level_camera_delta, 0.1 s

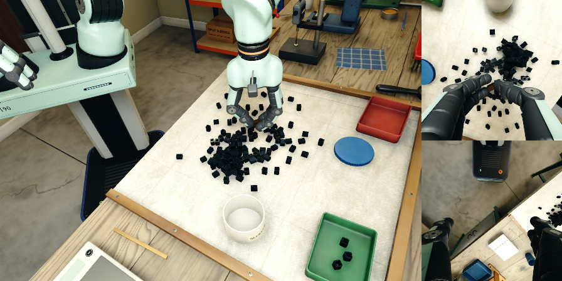R -469 243 416, 0 100 0, 97 0 22, 152, tips 0 -92 177, 15 90 178, -15 90 178. L 46 462 489, 0 100 -1, -100 1 8, 5, tips 0 15 176, 15 -9 177, -15 -16 178. Camera 568, -10 72 68, 99 13 0

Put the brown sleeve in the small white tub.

R500500500 L495489480499538499495t500497499i500499500m500504499
